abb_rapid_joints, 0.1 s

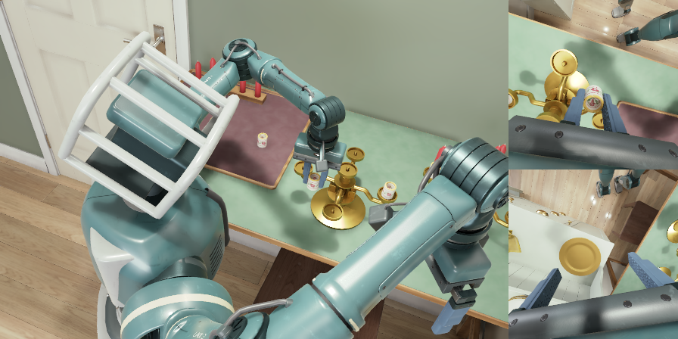R joints -13 144 42 74 -39 115 -156, 372 -305 473, 0 0 -100, 0 100 0, 110. L joints 104 46 -91 113 103 -95 127, 405 172 169, 0 1 -100, -86 51 0, 28. Torso joints 467. Base. Camera 58 -603 1040, 17 68 -71, 98 -20 4
T_ROB_R: MoveAbsJ [-13.1,144.4,42.1,73.9,-39.3,115.1,-156.5], vmax, fine, tool0;
T_ROB_R: g_MoveTo 110.0;
T_ROB_L: MoveAbsJ [104.5,45.9,-90.8,113.1,102.7,-95.4,126.8], vmax, fine, tool0;
T_ROB_L: g_MoveTo 27.9;
Set_torso [467.0];
Set_base [0.0,0.0,0.0];

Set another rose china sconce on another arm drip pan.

T_ROB_L: MoveAbsJ [104.8,37.2,-89.9,104.9,103.1,-96.1,127.6], vmax, fine, tool0;
T_ROB_L: g_MoveTo 24.0;
